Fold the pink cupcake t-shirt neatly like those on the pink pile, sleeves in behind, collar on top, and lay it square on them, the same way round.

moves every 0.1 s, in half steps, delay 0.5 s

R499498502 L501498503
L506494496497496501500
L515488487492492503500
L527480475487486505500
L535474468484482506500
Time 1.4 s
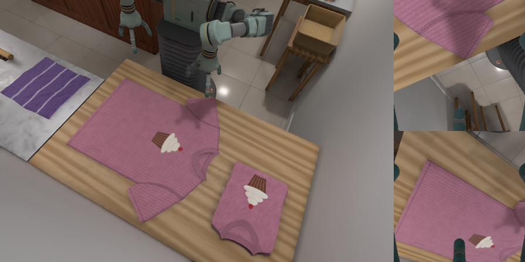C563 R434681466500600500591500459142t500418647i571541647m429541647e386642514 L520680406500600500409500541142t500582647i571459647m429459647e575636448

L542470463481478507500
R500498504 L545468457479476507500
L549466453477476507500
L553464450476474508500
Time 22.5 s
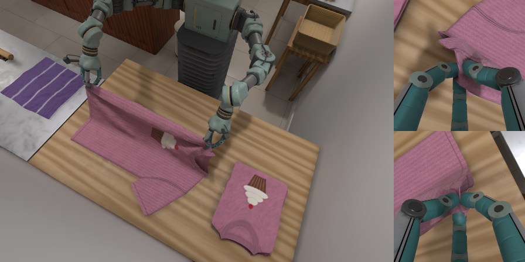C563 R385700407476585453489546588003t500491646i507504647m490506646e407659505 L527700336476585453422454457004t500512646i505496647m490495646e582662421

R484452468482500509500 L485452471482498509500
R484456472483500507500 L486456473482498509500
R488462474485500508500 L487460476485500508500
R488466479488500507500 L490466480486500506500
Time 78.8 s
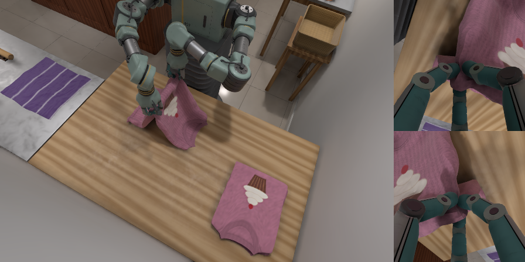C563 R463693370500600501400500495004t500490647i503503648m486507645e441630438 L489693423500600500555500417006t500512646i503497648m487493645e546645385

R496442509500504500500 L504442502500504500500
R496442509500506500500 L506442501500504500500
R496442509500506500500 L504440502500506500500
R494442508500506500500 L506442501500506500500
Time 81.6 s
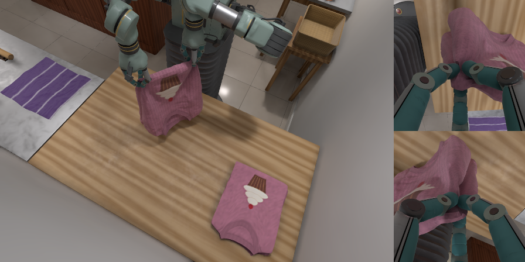C563 R457653375505600493412507548004t500490646i503504647m487508645e439608447 L506653406505600492503492400005t500512646i503496648m486494645e569610393

hold
R499500506
L497498505
hold
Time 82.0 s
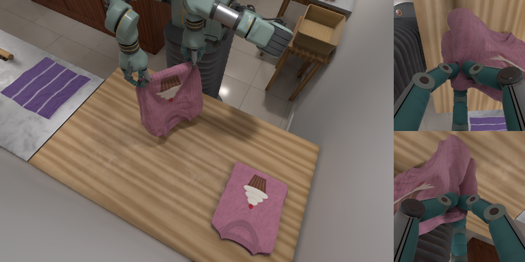C563 R457653375504600493413507548004t500490646i503504647m487508645e438608447 L506653406505600492502492400005t500512646i503496648m486494645e569610393

hold
hold
hold
hold
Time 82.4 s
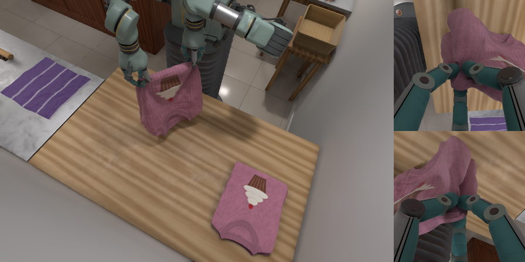C563 R457653375504600493413507548004t500490646i503504647m487508645e438608448 L506653406505600492502492400005t500512646i503496648m486494645e569610393

hold
hold
hold
hold
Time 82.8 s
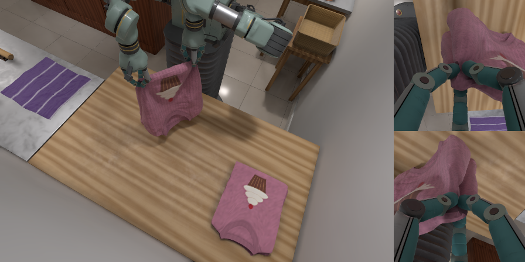C563 R457654375504600493413507548004t500490646i503504647m487508645e438608448 L506654406505600492502492400005t500512646i503496648m486494645e569610393

hold
hold
hold
hold
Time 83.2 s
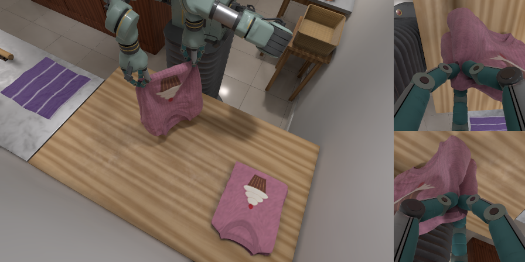C563 R457654375504600493413507548004t500490646i503504647m487508645e438608448 L506654406505600492502492400005t500512646i503496648m486494645e569610393

hold
R499498506501502498500 L501494503501502498500
L500492500
R499500506500504496500 L502490496500504496500
R499500506501504494500 L503488495501504494500
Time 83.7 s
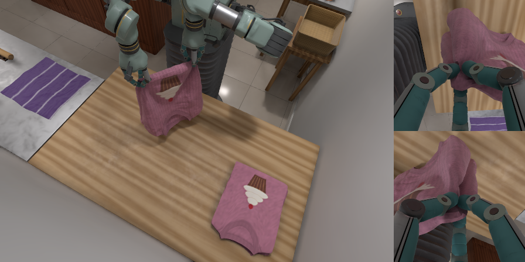C563 R457654375504600493413507548004t500490646i503504647m487508645e438608448 L506654406505600492502492400005t500512646i503496648m486494645e569610393

R501502507502506492500 L503486493502506492500
R500502509502508492500 L503482493502508492500
R502502510503508490500 L504482491502508492500
R502500510503508490500 L505480489501508489500
R502500510502508487500 L506478487501508489500
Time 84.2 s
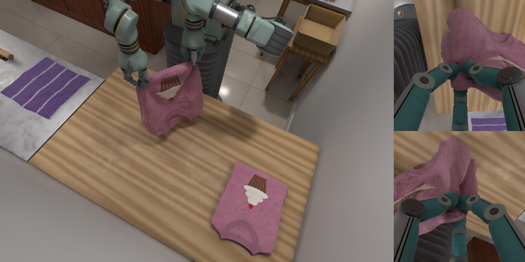C563 R457654376506600493414508550004t500490646i503504647m487508645e437608448 L506653405506600493500493400005t500512646i503496648m486494645e569609394

R502502510502510487500 L506478487502510487500
R499502511502512487500 L504476487502510487500
R501502512502512487500 L505476485502512487500
R502502510502510487500 L505476485502510487500
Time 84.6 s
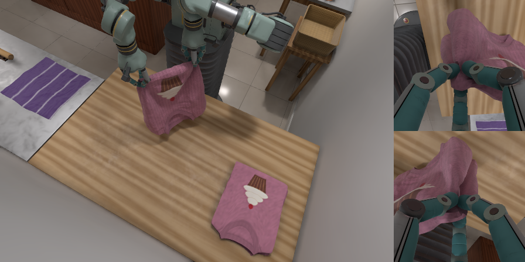C563 R457655376511599495416512553004t500490646i503504647m487508645e435610448 L507650403511599494496494400005t500512646i503496648m486494645e568606396

R502504510502510487500 L507476486502510487500
R502504510503510488500 L507476486502510487500
R502502510503510488500 L507476486503510488500
R502502510503510488500 L506478487503510488500
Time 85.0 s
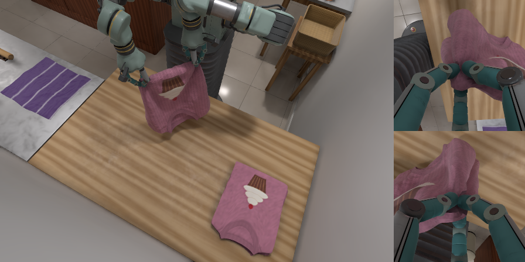C563 R457655377517598495421517558004t500490646i503504647m487508645e432611448 L508647400518598494490496401005t500512646i503496648m486494645e567601398

R502502510502510487500 L506480487503510488500
R500502509502510487500 L505480489501510489500
R500502509501508489500 L505482489501508489500
R500500509502508492500 L503482493500508491500
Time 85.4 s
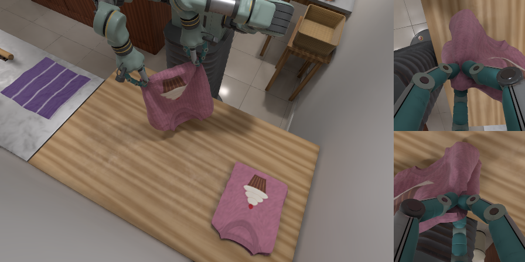C563 R458656378523597495425521563004t500490646i503504647m487508645e429612449 L510644397524597495484498401005t500512646i503496648m486494645e565596402

R500500509502506492500 L503486493502506492500
R503500508 L504488495
R502500505500504496500 L504490497500504496500
L503492499
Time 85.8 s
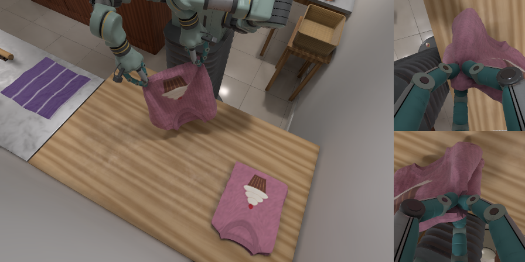C563 R458657379529595495430525567004t500490646i503504647m487508645e426614450 L511641395530595495479501402005t500512646i503496648m486494645e563592405

R500498504501502498500
hold
hold
hold
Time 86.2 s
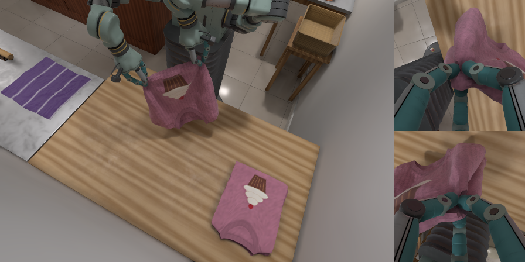C563 R458657379533594495433527569004t500490646i502504647m487508645e424615450 L512639393533594495476503403005t500512646i503496648m486494645e562590407

hold
hold
hold
hold
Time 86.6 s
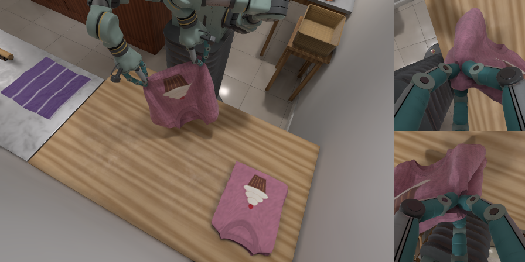C563 R458657379533594495434527570004t500490646i502504647m487508645e424615450 L512639393533594494475503403005t500512646i503496648m486494645e562590407

R503498504
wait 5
R496498509500506500500e494510499 L496496498500504500500
R493496514500510500500e483510507 L493494492500510500500
R488496521498516499500 L489494486500516500500
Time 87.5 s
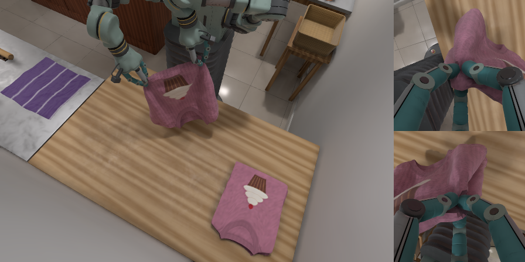C563 R459657379533594495434527570004t500490646i502504647m487508645e424616450 L512639393533594494475503403005t500512646i503496648m486494645e562590407

R484496523498518499500 L486492482497518501500
R482498524498520499500 L483492481497520501500
R481498526501522498500 L481490480496522500500
R481496526501524498500 L478490476497526501500
R480496528501526498500 L477490473496528500500
R477496529501528498500 L475490470496530503500
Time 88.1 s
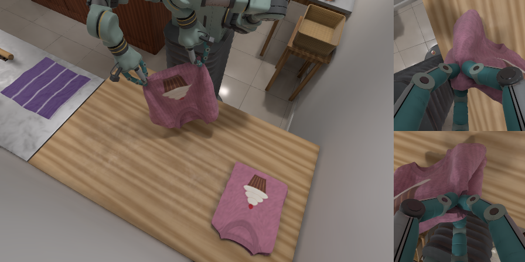C563 R458657381533594493438527573004t500490646i502504647m487508645e420616452 L511638391533594493470503405005t500512646i503496648m486494645e560589408

R477498529499530497500 L471490468495530502500
R475498528499532497500 L466490468496532503500
R476498526499534497500 L465490467496534500500
R474498525501534498500 L463492467496536500500
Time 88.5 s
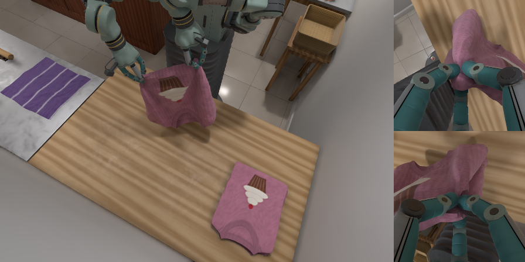C563 R455657384533594490446527580004t500490646i502504647m487508645e415617456 L508637388532594488460502408005t500512646i503496648m486495645e558588409

R473496525501536498500 L462492464495536502500
R473496523500536500500 L461492461494536504500
R474496521498536499500 L459490460493536505500
R473498518500534500500 L455490460491536509500
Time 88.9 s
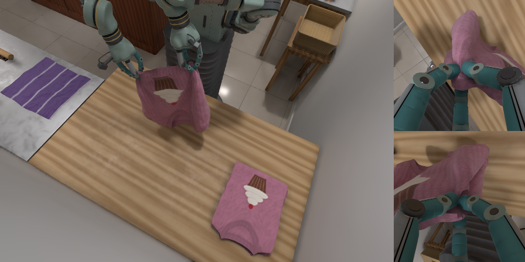C563 R450657388531594484462528588004t500490646i502504647m487508645e406617463 L503636381528594480443499418005t500512646i503496648m486495645e554588409

R472498516498534499500 L451492459489536513500
R473498514499534502500 L447494459486536515500
R474498512499534502500 L443492457485536517500
R476498508499534502500 L439494457484534519500
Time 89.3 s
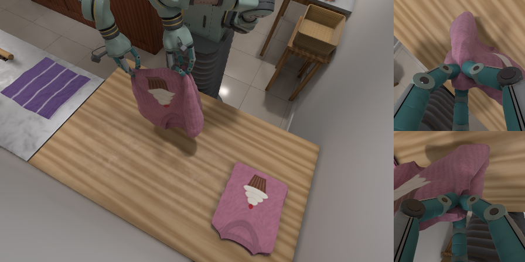C563 R445657391528593478481528594004t500490646i502504647m487508645e401617468 L496635375522594473428497431005t500512646i503496647m486495645e550589409

R474498508499534502500 L436492458486536520500
R475500506497534501500 L433494459487536518500
R473500505497534501500 L431494460485536517500
R473500505499534502500 L429494463485536517500
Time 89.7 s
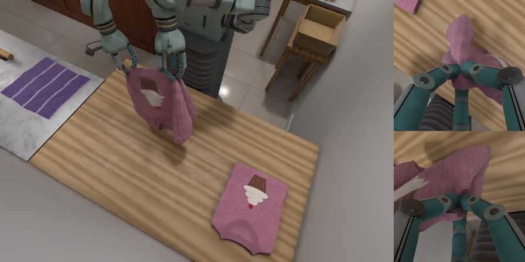C563 R441657393523593472499529596004t500490646i502504647m487508645e398617473 L487634367510593464416488447005t500512646i503496647m485495645e549592406

R471498504499534502500 L426494464484536519500
R473498505498534504500 L428496465486534520500
R473500505498532504500 L429498468487534518500
R471500504498530504500 L431498469486532520500
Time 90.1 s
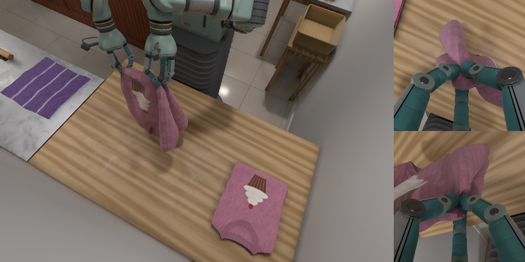C563 R436657394517593467517530594004t500490646i502504647m487508645e396617475 L476634360493590456409476466005t500512646i503496647m485496645e546597403

R469500505498528504500 L429498472488530521500
R467500504498526504500 L431498473489526523500
R467498504497526505500 L431498478490524524500
R468498502497524505500 L432500480490524524500
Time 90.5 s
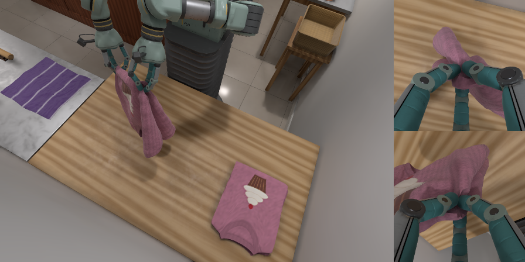C563 R431658394509593464534531589004t500490646i502504647m487508645e395616477 L463633353476585452407465486005t500512646i503496647m485496645e543602400

R468500502497522505500 L431502482489522523500
R469500500497522505500 L433502483490522522500
R469500500498522504500 L434502484490520522500
R467500500498520504500 L437500487492520521500
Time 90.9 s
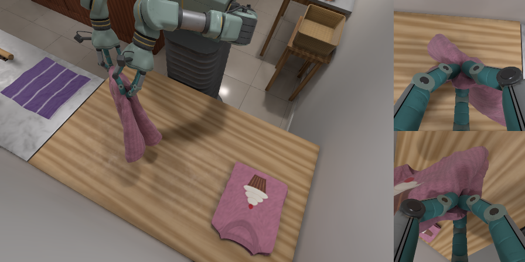C563 R425658394502593462547532582004t500490646i502504647m487508645e394616479 L451633348459578453411455504005t500512646i503496647m485496645e539609398

R469500500498518504500 L439502488492518521500
R471500499498518504500 L444500491493518519500
R474498499497516505500 L446502492494516517500
R476498499498516504500 L452502493493514514500
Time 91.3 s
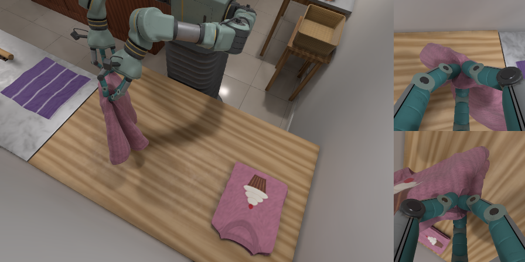C563 R420658394495592462555535576004t500490646i502504647m487508645e394615480 L440634345446570454417446516005t500512646i503496647m485496645e535614396

R477498498498514504500 L453502495493514514500
R479500499499514502500 L460500496493512514500
R482500500501510503500 L465500499494512513500
R490498502501508503500 L480498499
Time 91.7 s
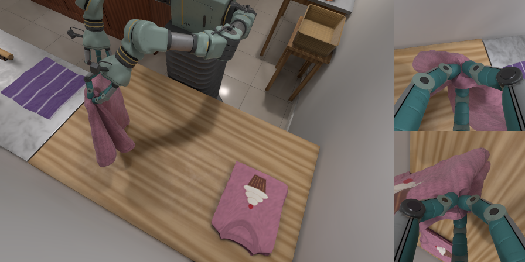C563 R414659394489592461562536569004t500490646i502504647m487509645e393615481 L429634343434562458426439527005t500512646i503496647m485496645e529620396

L492498503
hold
hold
hold
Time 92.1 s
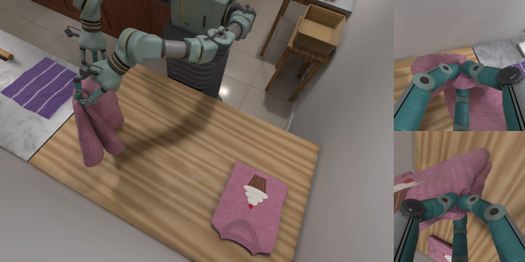C563 R409659393484591462568538563004t500490646i502504647m487509645e393615481 L420635341425554462434434535005t500512646i503496647m485496644e522625398

R504498502
hold
hold
R504498500 L509498504
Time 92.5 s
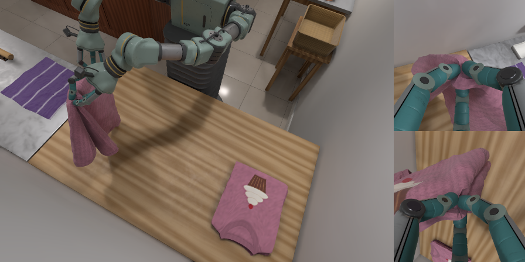C563 R408659393482591463569538561004t500490646i502504647m487509645e394615481 L417635341423552463436433538005t500512646i503496647m485496644e520626398

R505498498 L512496503
hold
hold
hold
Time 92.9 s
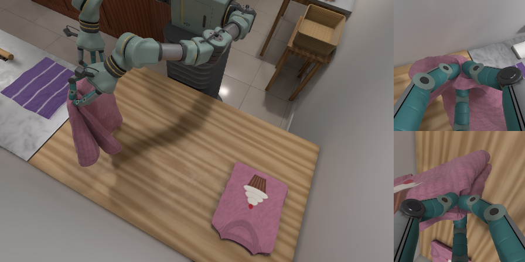C563 R408659393482591463569539561004t500490646i502504647m487509645e394615481 L417635341423552463436433538005t500512646i503496647m485496644e520626398

R504496502
hold
hold
hold
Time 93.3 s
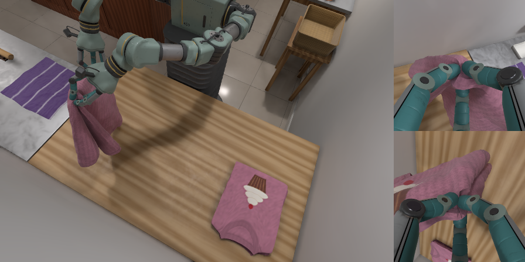C563 R408659393482591463569539561004t500490646i502504647m487509645e394615480 L418635340423552463436433538005t500512646i503496647m485496644e521626398

hold
hold
hold
hold
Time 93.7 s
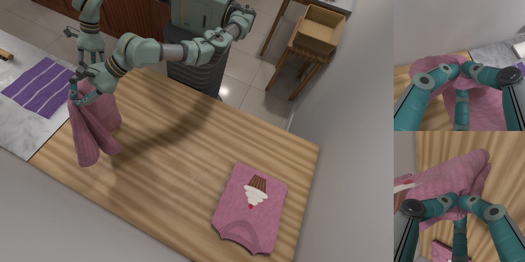C563 R408659392482591463569538561004t500490646i502504647m487509645e394615480 L418635340423552463436433538005t500512646i503496647m485496644e521626398

hold
hold
hold
hold
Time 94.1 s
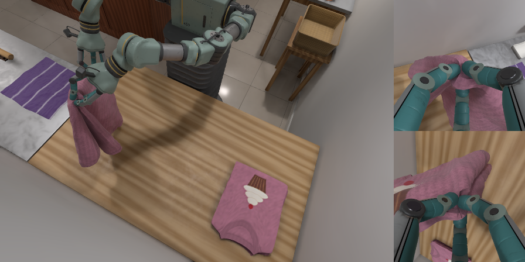C563 R408659392482591463569539561004t500490646i502504647m487509645e394615480 L418635340423552463436433538005t500512646i503496647m485496644e521626398

hold
hold
hold
hold
hold
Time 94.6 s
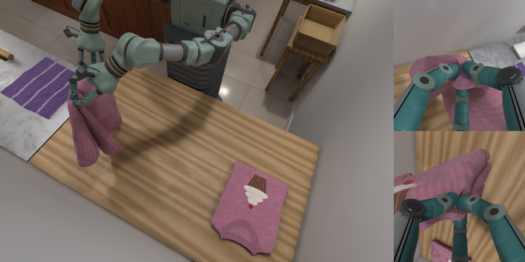C563 R408659392482591463569539561004t500490646i502504647m487509645e394615480 L418635340423552463436433538005t500512646i503496647m485496644e521626398

R513508504 L517508506
R523518507498500499500 L527520509501500498500
R534530508 L536530508502500496500
R539534508499500497500 L539534510502500496500
R540536508 L542534509503500495500e536526475
R540536508501500498500 L542536509501500494500
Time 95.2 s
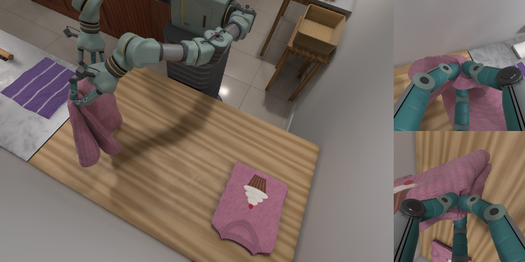C563 R408659392482591463569539561004t500490646i502504647m487509645e394615480 L418635340423552463436433538005t500512646i503496647m485496644e521626398

R542538509501500498500 L544536510
R544540510 L544540510500500496500
R546542511501500498500 L546540511
R546540511501500498500 L548542512502500496500
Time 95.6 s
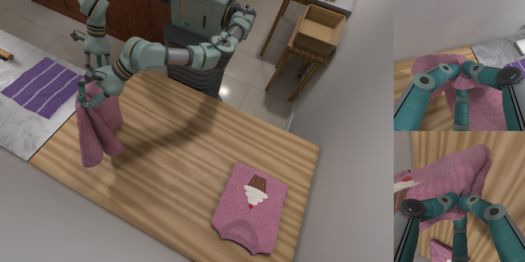C563 R414665393483591462569538561004t500490646i502504647m487509645e393618479 L423640342424554464435434537005t500512646i503496647m485496644e529629393

R550542511 L549542513
R550542511501500498500 L550542511502500496500
R552544512 L550544511
R552546512499500497500 L552544512500500496500
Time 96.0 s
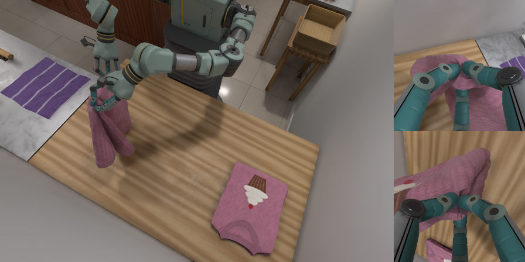C563 R419671395484591462570537561004t500490646i502504647m487509645e393620478 L429646343426556464433435537005t500512646i503496647m485496644e536632390

R554546513499500497500 L552546512500500496500
R554548513 L554546513
R554548513501500498500 L554548513502500496500
R554550513501500498500 L556546514502502496500
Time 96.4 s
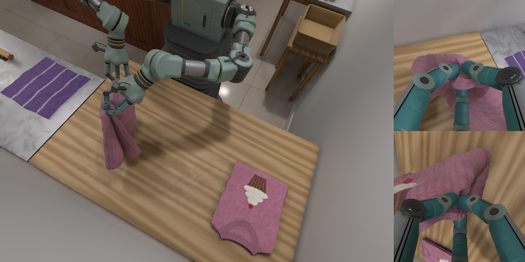C563 R427678396485592463570536562004t500490646i502504647m487509645e394623475 L437654344427558464432436536005t500512646i503496647m485496644e545636387

R555548511501500498500 L557546512502502496500
R554550513 L558548513500500496500
R554550513501498498500 L558550513502500496500
R552550512502498496500 L557550514502500496500
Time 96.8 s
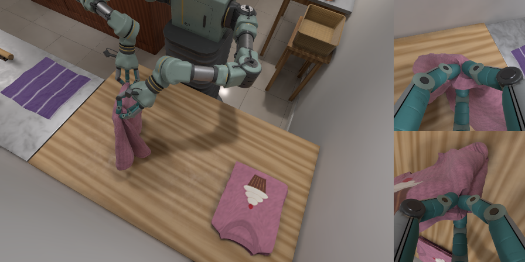C563 R435686398486592463570536561004t500490646i502504647m487509645e395627471 L445662346428559464431438536005t500512646i503496647m485496645e553640385

R552550512504496497500 L558550513503500495500
R552550512 L557548514i471519473
R554552513503498499500 L560550513503500495500
R553552514503498499500 L560550513
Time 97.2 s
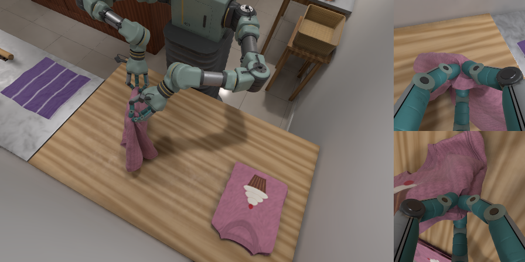C563 R444695399487592463571535562004t500490646i502504647m487509645e397631466 L454670347429561464430439536005t500512646i503496647m485496645e563644384

R552552512504496497500 L560550513502500496500
R549552513 L560550513502500496500
R548550512504496497500 L559550515502500496500
R548550512 L559550515502500496500
